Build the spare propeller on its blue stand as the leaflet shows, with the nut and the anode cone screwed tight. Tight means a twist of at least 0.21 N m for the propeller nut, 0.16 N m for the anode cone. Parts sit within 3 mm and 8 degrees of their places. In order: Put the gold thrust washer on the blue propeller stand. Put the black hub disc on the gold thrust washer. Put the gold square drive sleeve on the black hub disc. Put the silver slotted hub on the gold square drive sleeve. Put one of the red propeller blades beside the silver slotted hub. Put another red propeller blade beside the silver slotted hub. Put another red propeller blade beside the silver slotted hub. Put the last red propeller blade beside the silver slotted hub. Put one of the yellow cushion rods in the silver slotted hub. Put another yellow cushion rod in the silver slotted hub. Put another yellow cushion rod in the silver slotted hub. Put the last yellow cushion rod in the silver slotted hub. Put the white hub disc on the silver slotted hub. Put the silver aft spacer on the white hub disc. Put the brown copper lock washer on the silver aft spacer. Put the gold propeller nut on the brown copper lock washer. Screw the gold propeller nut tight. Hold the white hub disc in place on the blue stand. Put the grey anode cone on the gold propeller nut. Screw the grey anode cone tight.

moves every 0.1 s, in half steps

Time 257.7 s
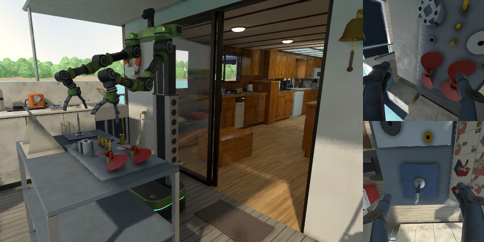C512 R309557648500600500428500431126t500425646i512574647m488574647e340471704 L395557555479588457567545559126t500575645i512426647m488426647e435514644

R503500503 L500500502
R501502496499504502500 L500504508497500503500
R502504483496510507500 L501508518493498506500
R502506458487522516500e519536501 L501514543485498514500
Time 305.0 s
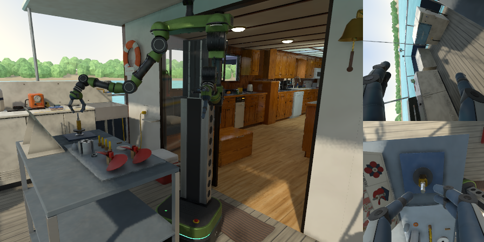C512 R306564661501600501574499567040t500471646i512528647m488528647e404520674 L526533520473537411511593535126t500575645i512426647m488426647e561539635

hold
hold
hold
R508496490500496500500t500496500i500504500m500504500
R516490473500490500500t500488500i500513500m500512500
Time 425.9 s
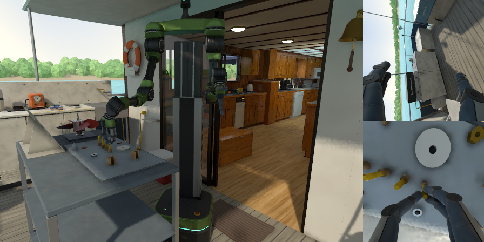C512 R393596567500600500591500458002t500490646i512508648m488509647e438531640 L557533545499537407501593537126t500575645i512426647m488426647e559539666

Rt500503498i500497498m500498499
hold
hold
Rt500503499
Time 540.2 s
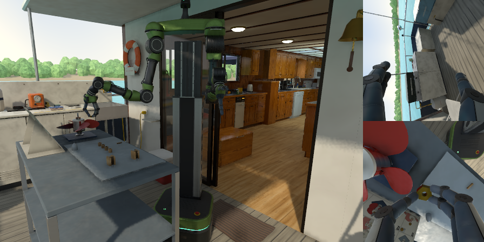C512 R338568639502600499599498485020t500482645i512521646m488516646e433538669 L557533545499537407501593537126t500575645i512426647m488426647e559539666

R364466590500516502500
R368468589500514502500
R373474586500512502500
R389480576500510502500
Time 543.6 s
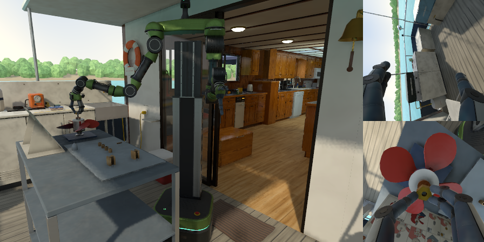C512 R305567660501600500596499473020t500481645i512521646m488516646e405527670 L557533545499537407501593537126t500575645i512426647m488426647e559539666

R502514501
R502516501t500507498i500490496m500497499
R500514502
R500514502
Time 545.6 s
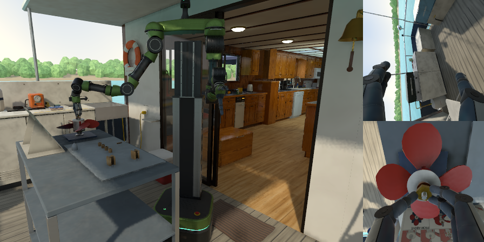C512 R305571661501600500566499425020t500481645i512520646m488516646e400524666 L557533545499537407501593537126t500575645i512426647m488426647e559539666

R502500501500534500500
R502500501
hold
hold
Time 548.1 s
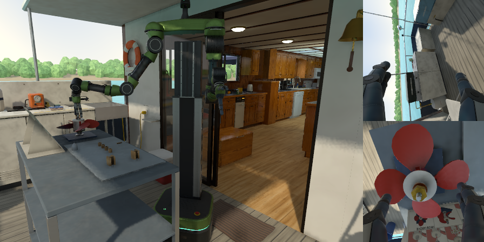C512 R307571658500600500557500418126t500425645i512574647m488574646e400524665 L557533546499537407501593537126t500575645i512426647m488426647e559539666

R555506439
R551504458
R545500480
R542500495
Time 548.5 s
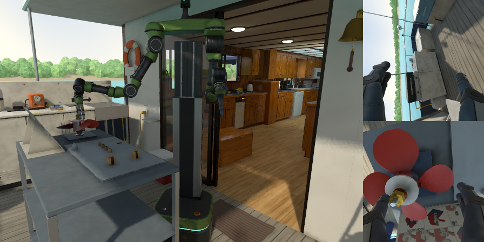C512 R315572650500600500557500418126t500421644i512574647m488574646e407527663 L557533545499537407501593537126t500575645i512426647m488426647e559539666

R539498492t500505502
R535496483t500506503
R522494472t500506503
R508494465t500506503
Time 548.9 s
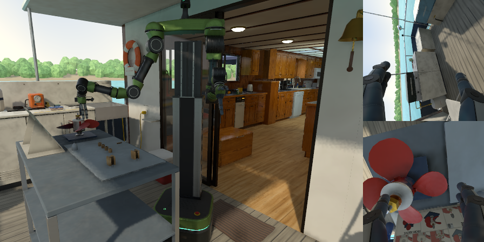C512 R321571648500600500557500418126t500423645i512574647m488574646e411529663 L557533546499537407501593537126t500575645i512426647m488426647e559539666

R494494467t500506502
R484494469
R473496474
R468500481t500498499
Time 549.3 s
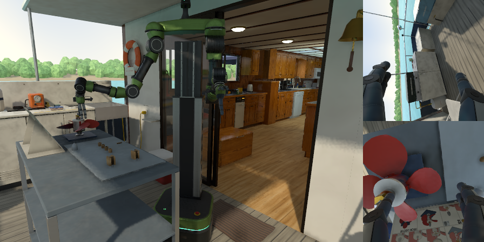C512 R320570643501600500556500417126t500431648i512574647m488574646e408528660 L557533546499537407501593537126t500575645i512426647m488426647e559539666

R466504488t500495499
R466506496t500494498
R467508506t500493498
R468508520t500492497
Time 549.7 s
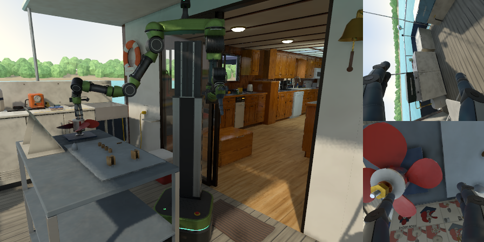C512 R315571641501600500557500418126t500431648i512574647m488574646e404525658 L557533545499537407501593537126t500575645i512426647m488426647e559539666

R479510532t500491496
R493508539t500491496
R508506539
R520504536t500494497
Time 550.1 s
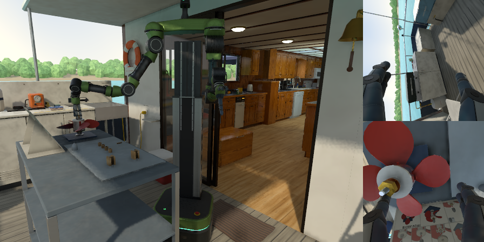C512 R311572645500600500558500419126t500422644i512574647m488574646e403525660 L556533545499537407501593537126t500575645i512426647m488426647e559539666

R528504530t500498499
R531504523t500501501
R533502514t500504502
R535502508t500506503
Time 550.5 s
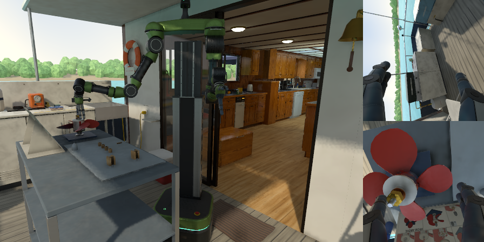C512 R316572650500600500558500418126t500417642i512574647m488574646e407527663 L557533546499537407501593537126t500575645i512426647m488426647e559539666

R534498497t500508504
R533496483t500508503
R522494474t500508503
R508492467
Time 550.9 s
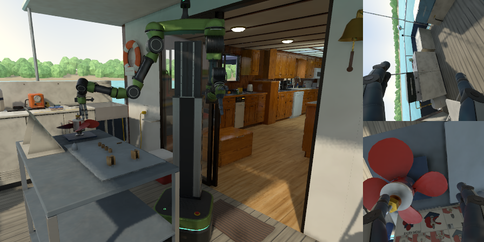C512 R321571648500600500557500418126t500423645i512574647m488574646e411529663 L557533546499537407501593537126t500575645i512426647m488426647e559539666

R494494467t500506502
R482494470t500504502
R475496473
R470498481t500498500
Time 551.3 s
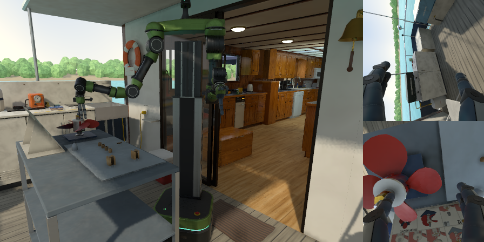C512 R320570643501600500556500417126t500432648i512574647m488574646e408528660 L557533545499537407501593537126t500575645i512426647m488426647e559539666

R468504488t500495498
R466506496t500494498
R465508507t500493497
R468508520t500492497
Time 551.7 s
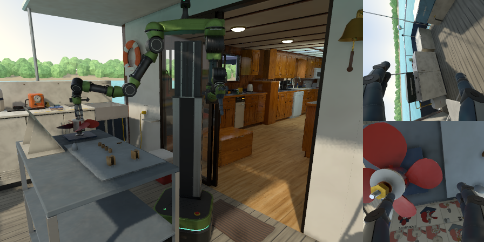C512 R315571641501600500557500418126t500431648i512574647m488574646e404525658 L557533545499537407501593537126t500575645i512426647m488426647e559539666

R477510531t500490496
R493510539t500491496
R508506539t500492496
R520504536
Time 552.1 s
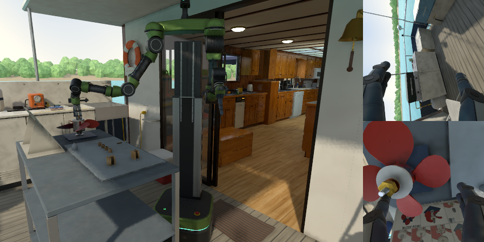C512 R311572645500600500558500419126t500422644i512574647m488574646e403525660 L556533545499537407501593537126t500575645i512426647m488426647e559539666

R528504530
R530502521t500501501
R533502514t500504502
R537500507t500506503
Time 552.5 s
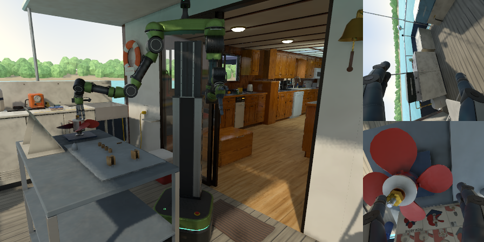C512 R316572649500600500558500418126t500417642i512574647m488574646e407527663 L557533546499537407501593537126t500575645i512426647m488426647e559539666

R536498497t500508504
R533496483t500509504
R520494474t500507503
R506494467t500507503
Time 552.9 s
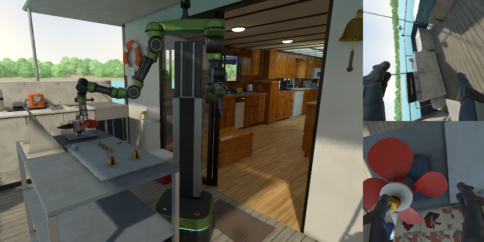C512 R321572648500600500557500418126t500423644i512574647m488574646e411529663 L557533546499537407501593537126t500575645i512426647m488426647e559539666

R494494467t500506503
R484494469
R475496473
R468500481
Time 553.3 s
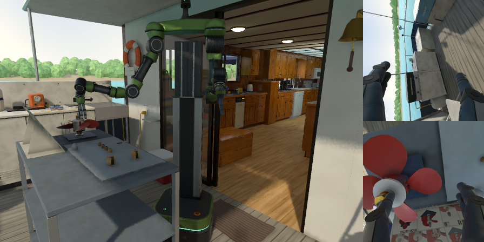C512 R321571643501600500556500417126t500431648i512574647m488574646e409528660 L557533546499537407501593537126t500575645i512426647m488426647e559539666

R466504488t500496498
R464506495t500494497
R467506506t500493497
R470508518t500491496
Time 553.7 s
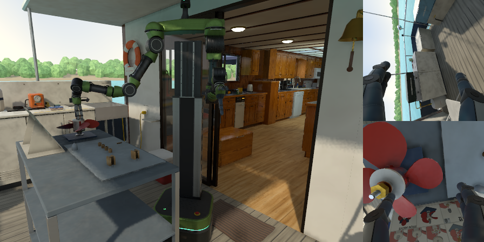C512 R315571641501600500557500418126t500431648i512574647m488574646e404525658 L557533545499537407501593537126t500575645i512426647m488426647e559539666

R477508524t500490496
R487506522t500491496
Rt500492497
hold
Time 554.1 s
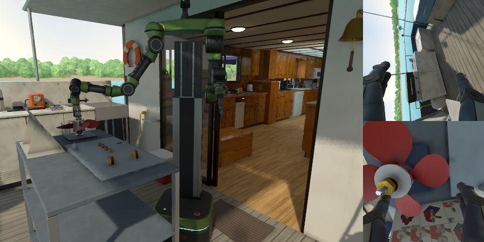C512 R311572643500600500558500418126t500423645i512574647m488574646e402524659 L557533545499537407501593537126t500575645i512426647m488426647e559539666

hold
Rt500499499
R503502503t500501500
R507502513
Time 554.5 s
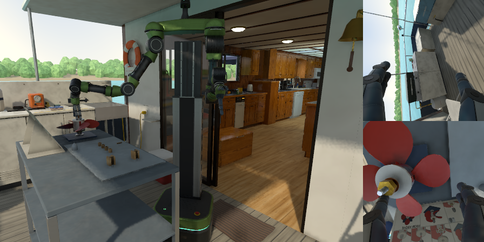C512 R311572644500600500558500418126t500421644i512574647m488574646e402524659 L557533545499537407501593537126t500575645i512426647m488426647e559539666

R512504522500504502500t500502501
R518504529t500502501
R522504530t500503501
R529504526t500505502
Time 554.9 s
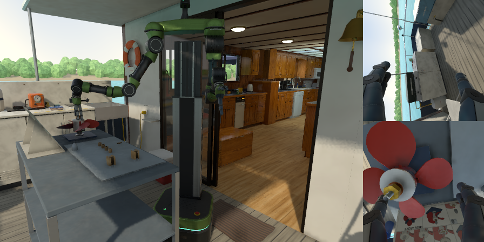C512 R312573647499600500557500418126t500420643i512574647m488574646e404526661 L556533545499537407501593537126t500575645i512426647m488426647e559539666

R532502519t500506503
R536502512t500507504
R538500505t500508504
R537498493t500509504
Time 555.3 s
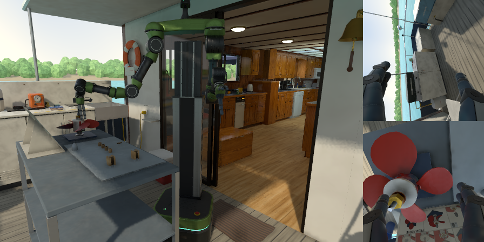C512 R317573650499600500556501417126t500421644i512574647m488574646e409528663 L557533546499537407501593537126t500575645i512426647m488426647e559539666

R532496480
R519494468t500507503
R503494464
R489494466
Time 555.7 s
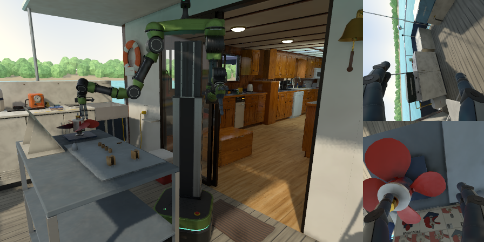C512 R321572647500600500556500417126t500429647i512574647m488574646e411529662 L557533546499537407501593537126t500575645i512426647m488426647e559539666

R482494470t500501500
R473496476t500498499
R469500483t500495498
R466504490t500493497
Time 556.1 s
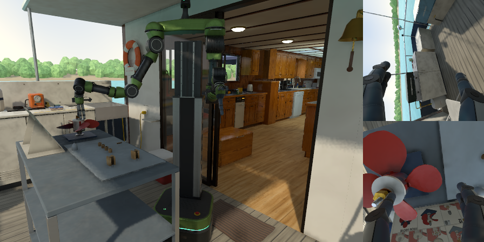C512 R318571642500600500556500417125t500433648i512574647m488574646e407527660 L557533545499537407501593537126t500575645i512426647m488426647e559539666

R466506496t500492496
R467508508t500491496
R470510522t500489495
R482510534t500488495
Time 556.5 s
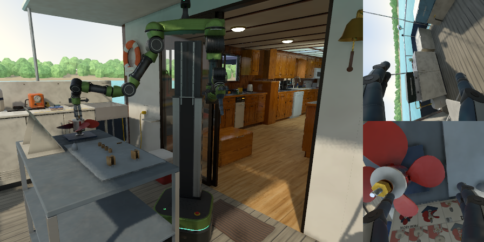C512 R313572641500600500557500418126t500430647i512574647m488574646e403524659 L557533545499537407501593537126t500575645i512426647m488426647e559539666

R498508542500500500500t500489496
R514506540t500491497
R523504535
R529502526t500500501
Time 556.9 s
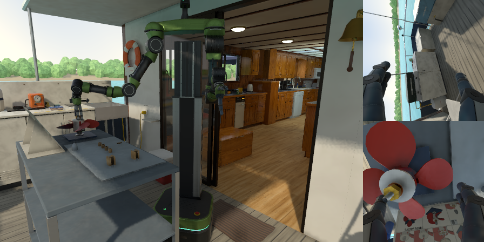C512 R313573648500600500557500418126t500417642i512574647m488574646e404526661 L556533545499537407501593537126t500575645i512426647m488426647e559539666

R529500517t500504502
R532500511t500506502
R534500504t500507502
R533498494t500507502
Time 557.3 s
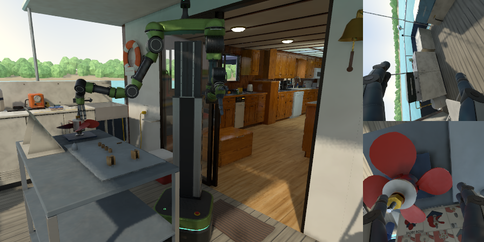C512 R317573650500600500556500417126t500419643i512574647m488574646e409528663 L557533545499537407501593537126t500575645i512426647m488426647e559539666

R530496482t500507503
R517494471t500507503
R502492467
R490494468
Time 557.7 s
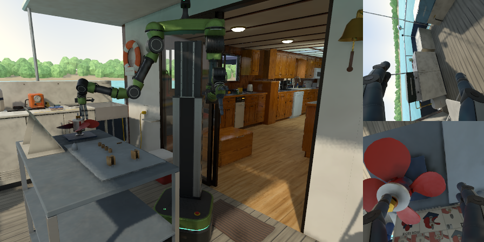C512 R321572646500600500556500417126t500426645i512574647m488574646e411529662 L557533545499537407501593537126t500575645i512426647m488426647e559539666

R482494471t500502501
R473496476
R469500483t500497499
R465504490t500494498
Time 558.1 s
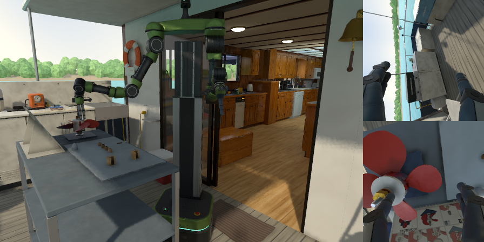C512 R318571642500600500556500417126t500431647i512574647m488574646e407527660 L557533545499537407501593537126t500575645i512426647m488426647e559539666

R464508497t500493498
R466508511t500492497
R469510524t500490497
R482510535t500490496
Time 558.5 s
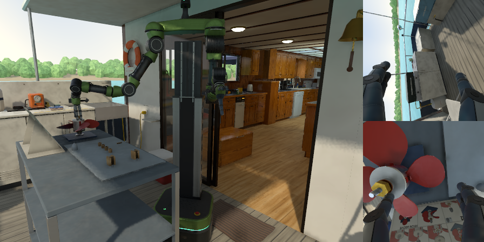C512 R314572641500600500557500418126t500430648i512574647m488574646e403524659 L557533545499537407501593537126t500575645i512426647m488426647e559539666

R498508542t500491496
R514506540t500493496
R523504535
R530504528t500500499
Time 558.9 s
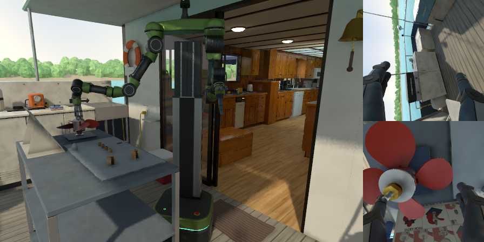C512 R313573647500600500557500418126t500418642i512574647m488574646e404526661 L556533545499537407501593537126t500575645i512426647m488426647e559539666

R530502519t500503502
R534502512t500506503
R534498506t500507504
R540496496t500507503
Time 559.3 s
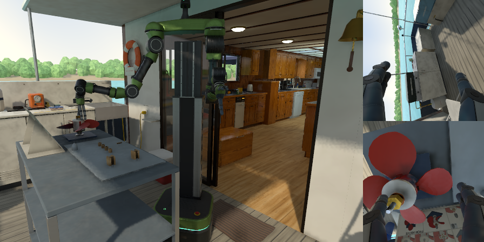C512 R317573650500600500557500418126t500419643i512574647m488574646e409529663 L557533546499537407501593537126t500575645i512426647m488426647e559539666

R546494486t500507503
R538494470t500507503
R522492457t500502501
R500494451t500499500
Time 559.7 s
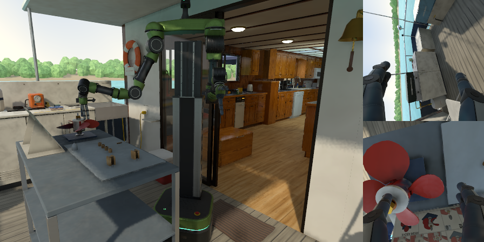C512 R324572646499600500556500417126t500427646i512574647m488574646e413530663 L557533545499537407501593537126t500575645i512426647m488426647e559539666

R481496451
R463498460
R453500471
R448504490
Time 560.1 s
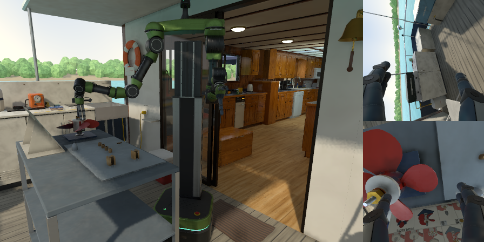C512 R320572639500600500556500417126t500425646i512574647m488574646e408527658 L557533545499537407501593537126t500575645i512426647m488426647e559539666

R449508509
R460508529
R475508541
R490506535
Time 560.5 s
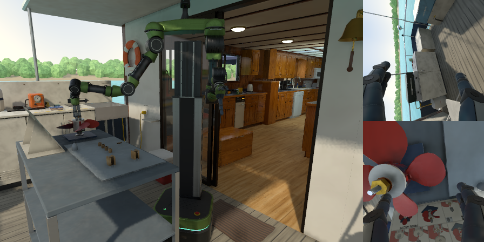C512 R312573641500600500556500417126t500425646i512574647m488574646e402524658 L557533545499537407501593537126t500575645i512426647m488426647e559539666

R498504523
hold
Rt500499499
hold
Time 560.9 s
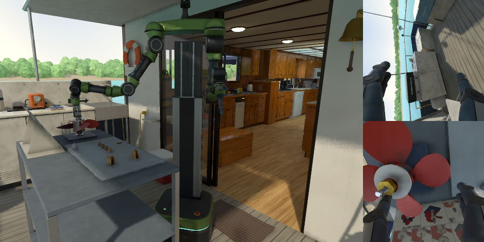C512 R311573644500600500557500418126t500426646i512574647m488574646e402524659 L557533545499537407501593537126t500575645i512426647m488426647e559539666

hold
R508502516t500498499
R513504528
R521506534
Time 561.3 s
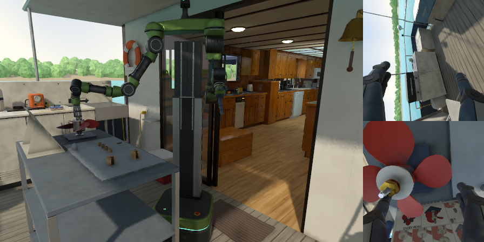C512 R311573646499600500558500418126t500424645i512574647m488574646e403524660 L556533545499537407501593537126t500575645i512426647m488426647e559539666

R527506534
R534504527
R535502518500502498500t500504502
R537500509t500505502
